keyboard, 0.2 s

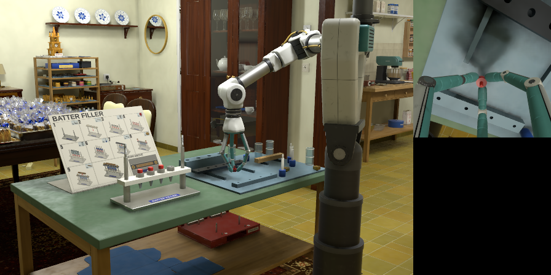R 107 457 1739, 3 100 3, 80 -4 60, 14, tips 0 -13 200, 10 6 199, -12 8 200. Base. Camera 507, 0 19 98, 100 0 0

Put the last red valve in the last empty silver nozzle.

> d1 r4 i4 e6 l3 x14
